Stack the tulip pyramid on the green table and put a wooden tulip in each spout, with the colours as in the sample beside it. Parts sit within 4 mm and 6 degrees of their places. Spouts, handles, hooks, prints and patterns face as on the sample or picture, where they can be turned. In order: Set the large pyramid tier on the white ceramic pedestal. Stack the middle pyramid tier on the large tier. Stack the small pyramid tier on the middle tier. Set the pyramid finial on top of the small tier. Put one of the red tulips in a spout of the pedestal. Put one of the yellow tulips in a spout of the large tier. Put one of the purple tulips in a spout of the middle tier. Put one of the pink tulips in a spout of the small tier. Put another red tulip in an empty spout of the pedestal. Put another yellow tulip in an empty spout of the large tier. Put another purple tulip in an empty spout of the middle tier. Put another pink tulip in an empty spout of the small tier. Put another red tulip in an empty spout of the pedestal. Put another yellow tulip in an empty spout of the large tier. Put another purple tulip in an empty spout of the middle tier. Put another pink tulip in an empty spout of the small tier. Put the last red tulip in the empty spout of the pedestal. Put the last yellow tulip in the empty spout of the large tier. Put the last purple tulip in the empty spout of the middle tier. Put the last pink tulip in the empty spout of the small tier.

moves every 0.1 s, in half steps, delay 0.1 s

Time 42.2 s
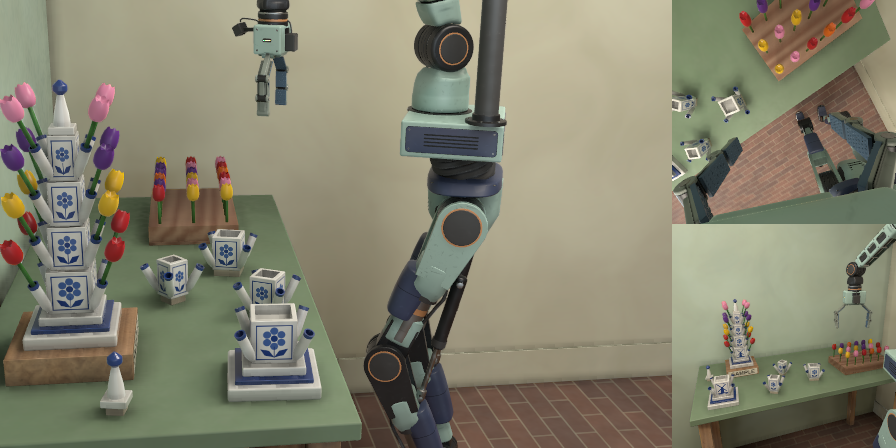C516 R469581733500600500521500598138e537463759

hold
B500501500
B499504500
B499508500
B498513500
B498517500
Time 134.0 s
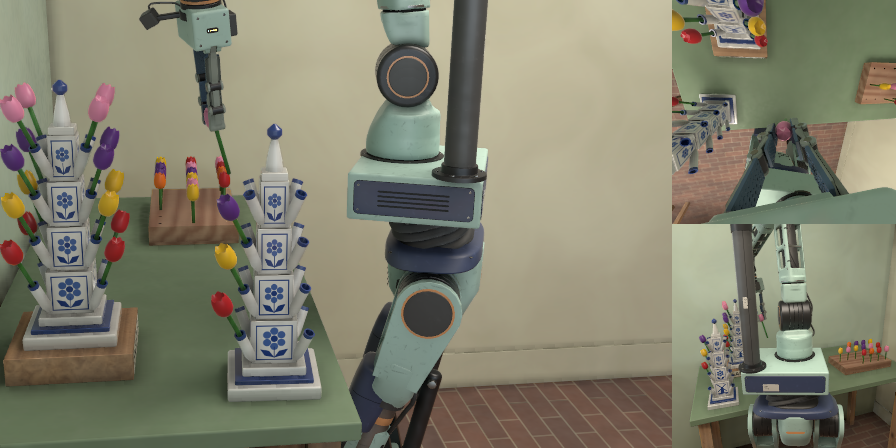C516 R450563616507598519457486589024e517459642

R508472396500484490500
R508470396498484492500
R506470395498484492500
R508472396500484493500
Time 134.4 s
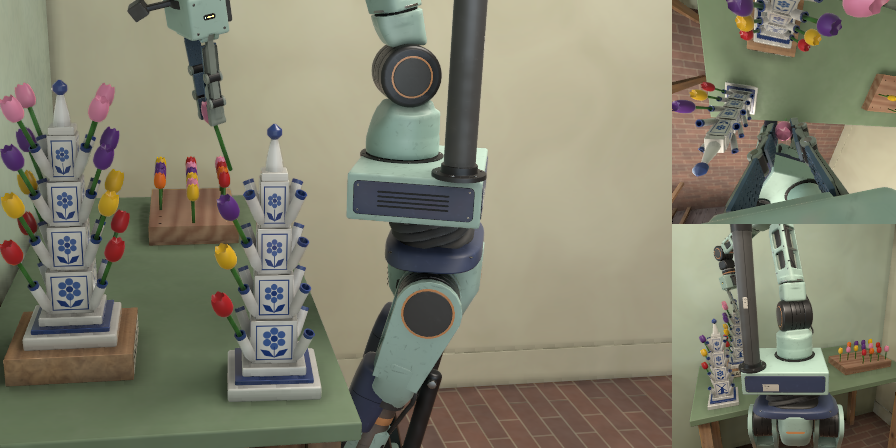C516 R451556594511597520445489583024e506462638

R508474396500484493500e438530463
R508474396498484492500
R508474396497484491500
R510478393498482492500
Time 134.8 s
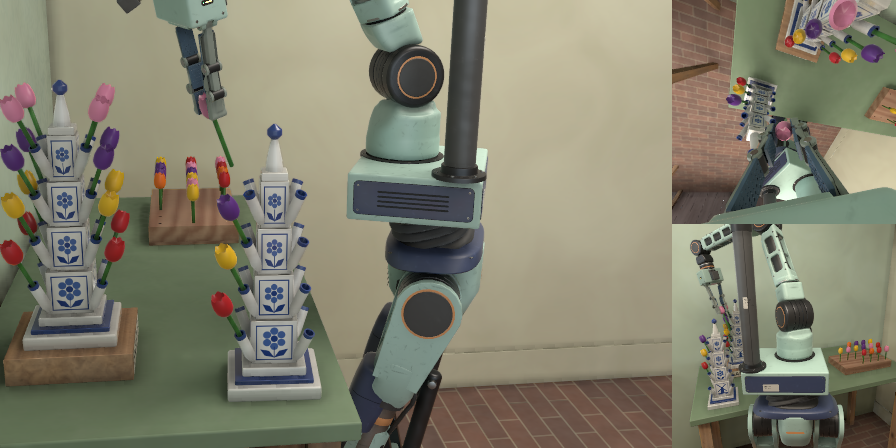C516 R453550571515596522435493576024e493469629

R513484397498482492500
R516498409500484490500
R519516430498486492500
R519528462499490494500
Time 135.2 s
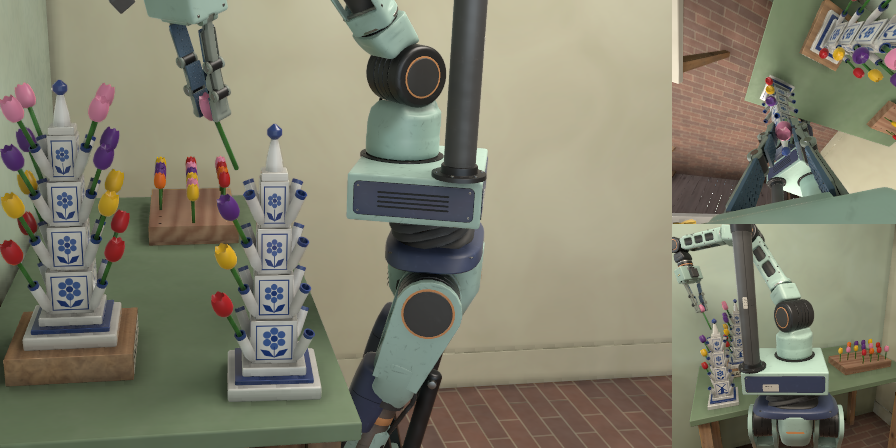C516 R456548552518595524427497568024e483479613

R515528493498494499500
R508518503
R501506503498500499500
hold
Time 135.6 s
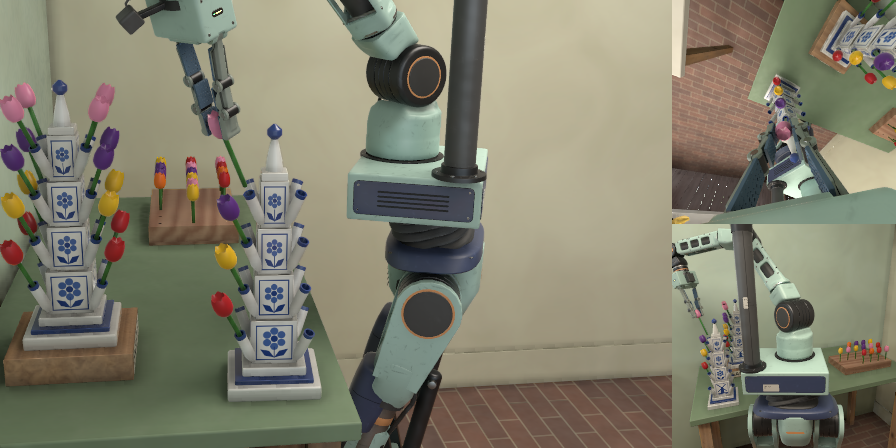C516 R459553547519595524423499564024e482482610

R500500500
R502500501
R505508503
R505516506501500498500
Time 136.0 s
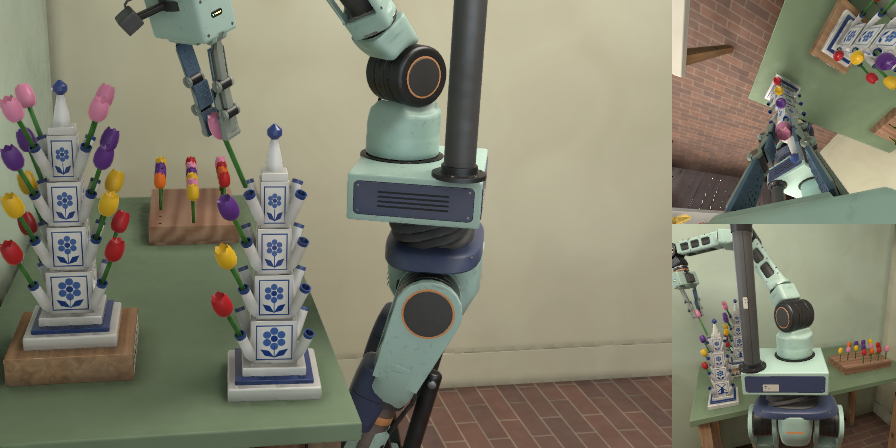C516 R459553547520595524423500564024e482482610

R506520509
R506520509
R507520507
R507520507
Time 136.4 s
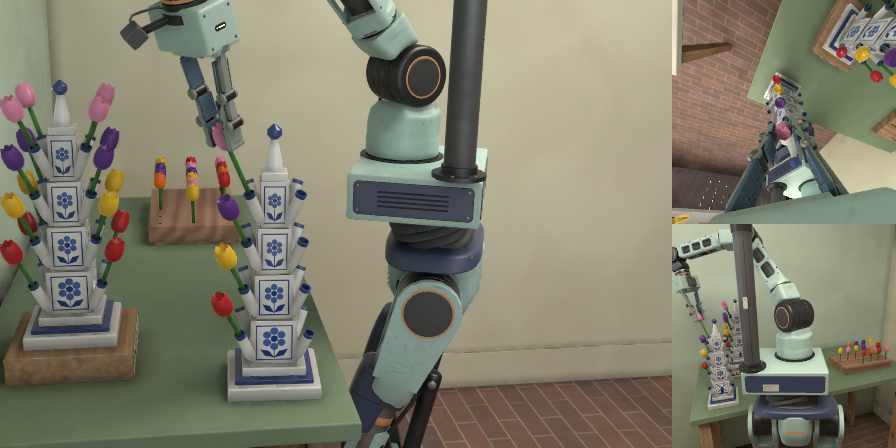C516 R461558549520595525423500564024e482481611

R507520507
R509520508
R507520507
R505516506
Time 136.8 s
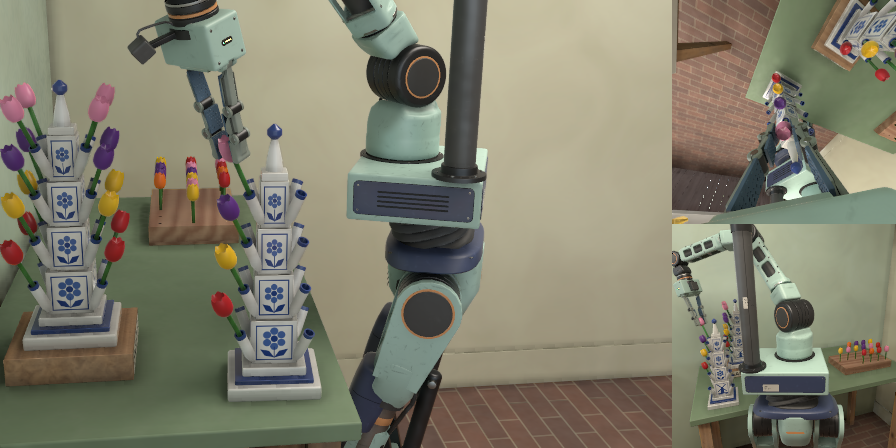C516 R462562550520595525423500564024e482480613

R502510504
hold
R500500500
hold
R500500500500500500517
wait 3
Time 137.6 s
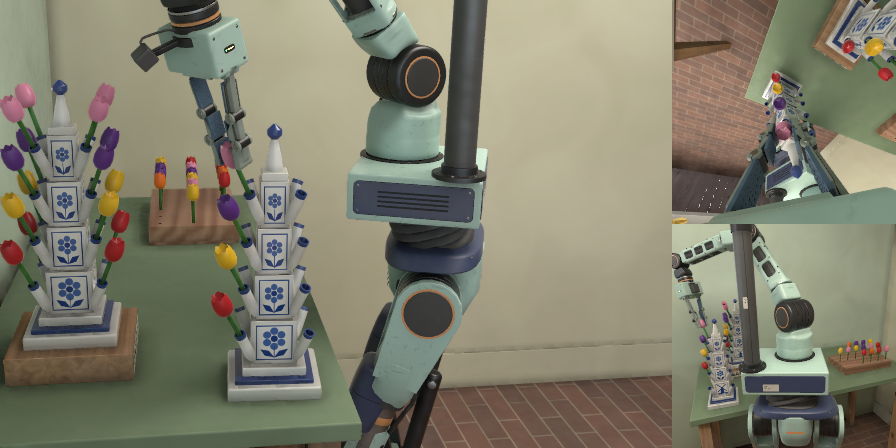C516 R463564551520595524423500564024e482480613

hold
hold
hold
hold
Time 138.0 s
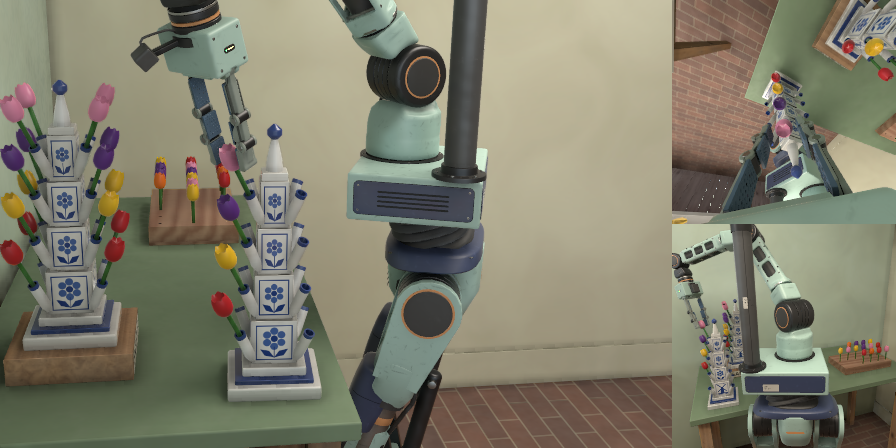C516 R463564551520595524423500564042e482480613

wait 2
R495484494
R489466488
R482450488
R479444495
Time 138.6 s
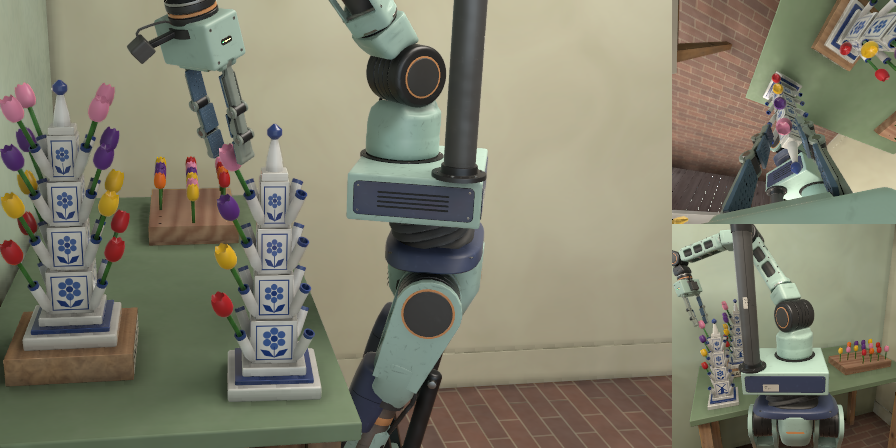C516 R462562550520595524423500564042e482480612

R477458526499500502500
R481478560
R485496589496498502500
R486510602496498502500e532454580
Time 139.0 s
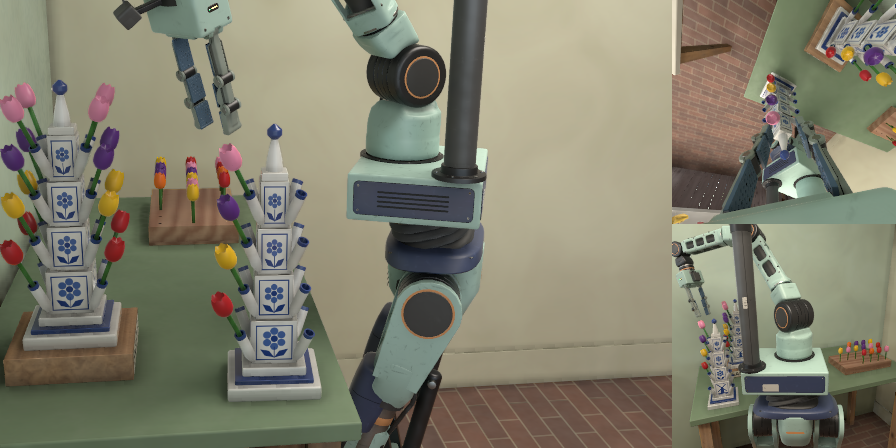C516 R458552553520595524423500564042e484477616

R490518607496498502500e540458576
R491520605498500503500
R491522605498500503500
R492522604
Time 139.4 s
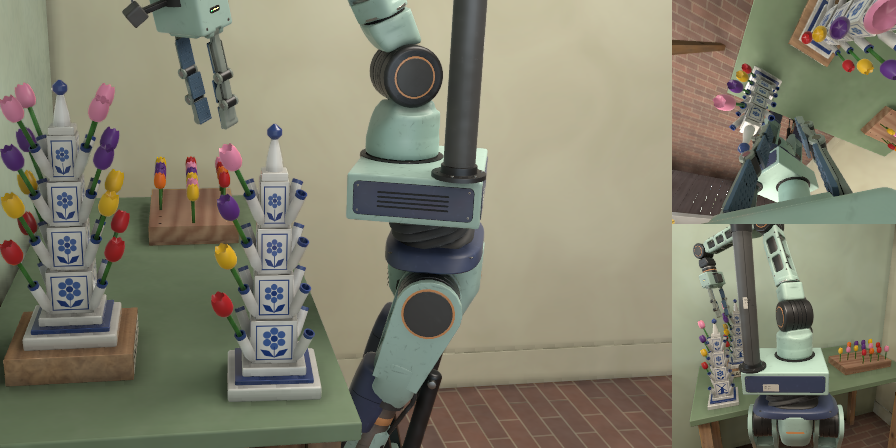C516 R454555578517596521422500563042e493468633

R492524604499498502500
R492524604498498503500
R491524605498498503500
R492522604496500502500
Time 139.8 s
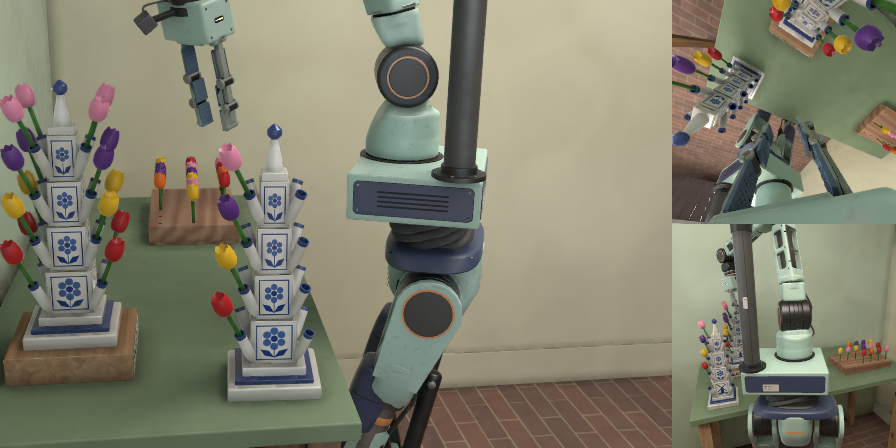C516 R453560601515597518422500562042e506462641

R491524605498500503500
R492524604498498503500
R492526604
R492524604499500502500
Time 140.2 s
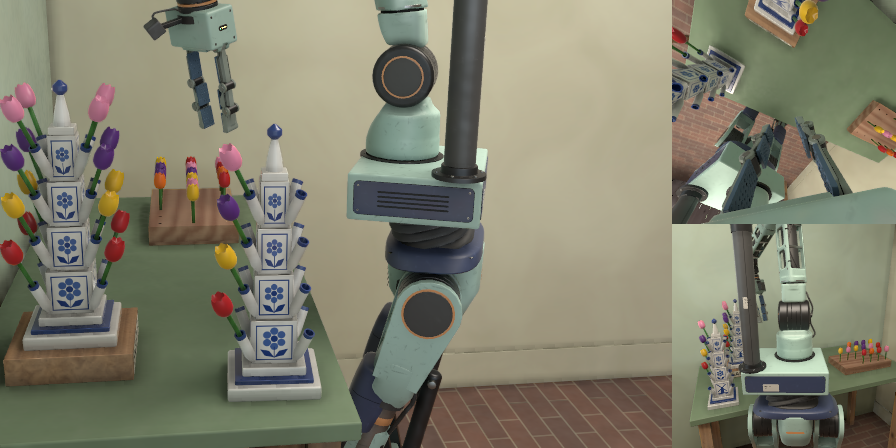C516 R451565621513598516422501562042e515460644

R492524604498500503500
R494524605498498503500
R491526605498498503500
R491526605
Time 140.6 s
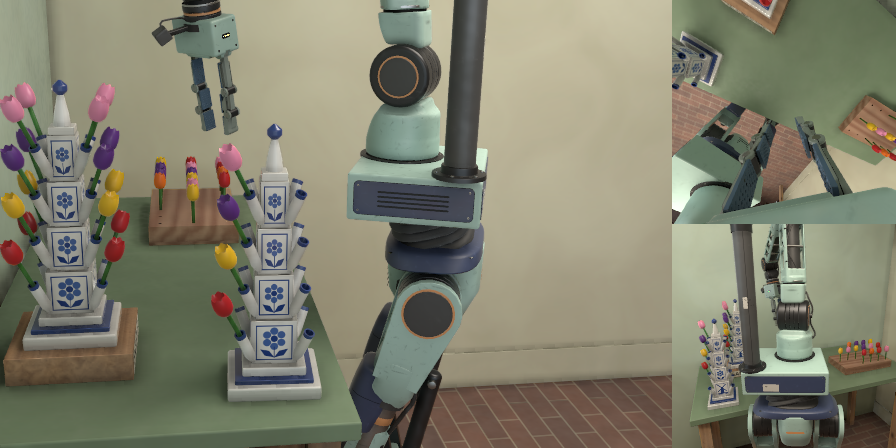C516 R449571647512598513421501561042e517459647

R492524604499500504500
R492526604499498504500
R492526604498498503500
R491526605498500503500
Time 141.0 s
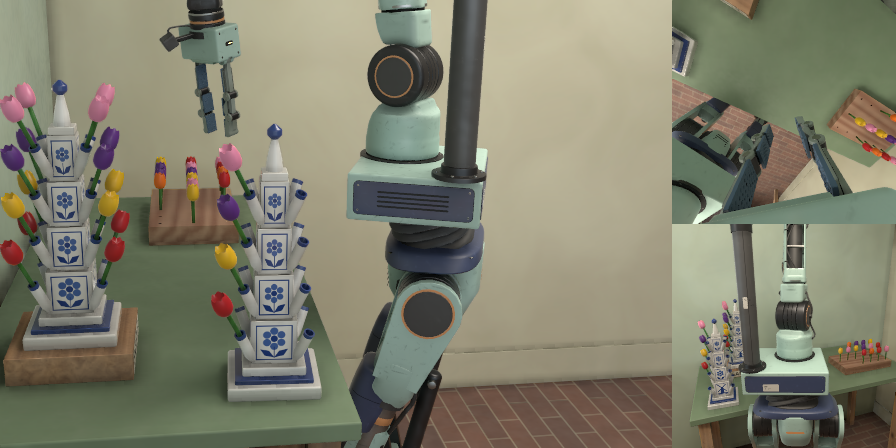C516 R447577670509599511421501561042e514460652

R492524604498500503500
R492524606498498503500
R491526605
R491526605499500504500
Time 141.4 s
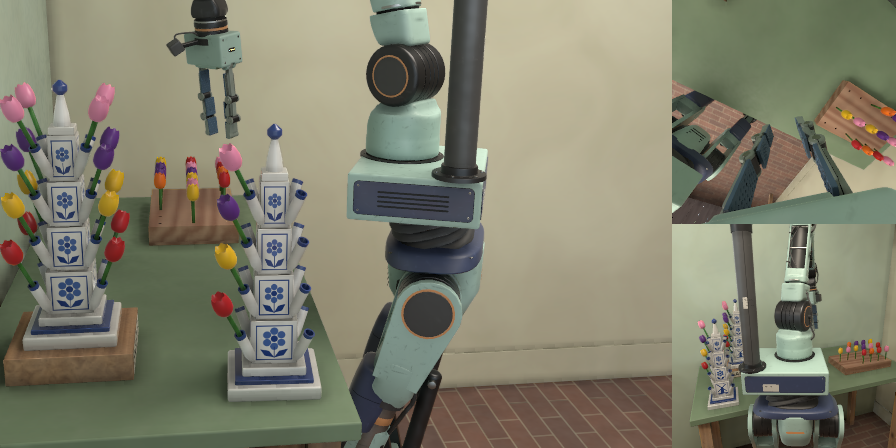C516 R446583693508599508420502560042e507463661

R493524602499500504500e478522560
R492524604498500503500
R491526605498498503500
R491528605499498504500
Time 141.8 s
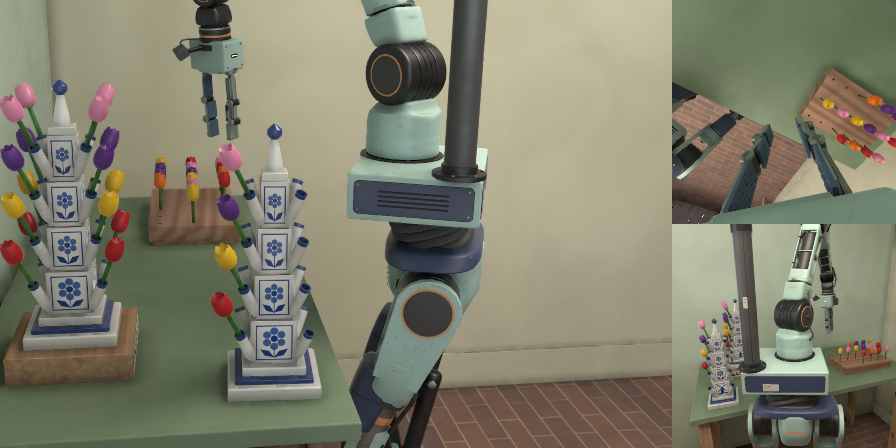C516 R444588716506600506420501560042e501468674

R491528601499498504500
R492528604498500503500
R492530604498500503500
R493532602499500504500
